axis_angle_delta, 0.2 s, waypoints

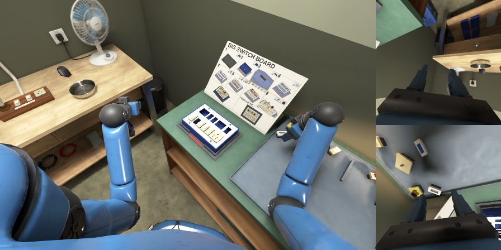R 580 -329 108, 33 -3 -94, -62 75 -25, 62. L 542 358 167, 75 23 -62, -30 95 0, 50. Base. Camera 102 16 702, 58 13 -80, 21 -98 0

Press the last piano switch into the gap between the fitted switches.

right position: 0.2 -6.4 -0.1; rotation: -0.52 0.56 -0.65 3.8
left position: 0.0 0.0 0.0
base: 0.0 0.0 0.0
